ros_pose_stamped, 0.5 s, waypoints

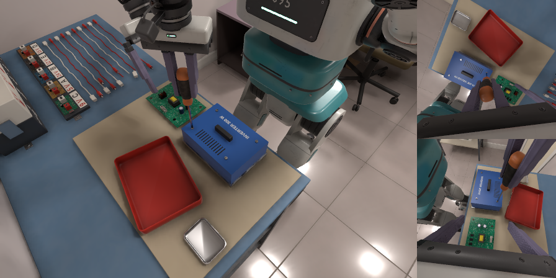R 352 -169 172, 0 50 -87, 100 0 0, 128. L 394 -51 227, 0 0 -100, 59 -81 0, 29. Base. Camera 615 302 614, -35 -45 -82, -74 67 -5
right_pose: {position: {x: 0.3523, y: -0.1692, z: 0.1724}, orientation: {x: -0.684, y: -0.683, z: -0.180, w: 0.183}}
right_gripper: {position: 0.1280}
left_pose: {position: {x: 0.3940, y: -0.0507, z: 0.2274}, orientation: {x: 0.950, y: 0.311, z: 0.002, w: 0.000}}
left_gripper: {position: 0.0289}
base: {forward: 0.0000, left: 0.0000, turn_left: 0.000}

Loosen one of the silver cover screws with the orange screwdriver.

right_pose: {position: {x: 0.3525, y: -0.1688, z: 0.1723}, orientation: {x: -0.684, y: -0.683, z: -0.180, w: 0.183}}
left_pose: {position: {x: 0.3934, y: -0.0510, z: 0.2388}, orientation: {x: 0.945, y: 0.328, z: 0.003, w: -0.003}}
left_gripper: {position: 0.0001}
base: {forward: -0.0002, left: 0.0000, turn_left: 0.000}
